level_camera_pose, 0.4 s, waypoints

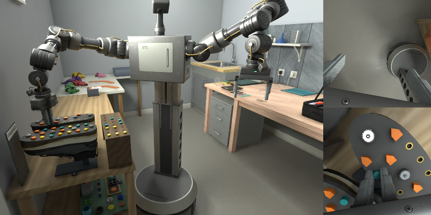R -533 369 837, 0 100 -1, 17 1 99, 13. L 373 241 793, 0 100 0, -95 0 33, 110. Base. Camera 569, 0 34 94, 100 1 0
R367592459500600499517501599013 L593560448500600500405500533110 B500500500

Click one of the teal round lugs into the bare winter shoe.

R366593459500600500517500599000
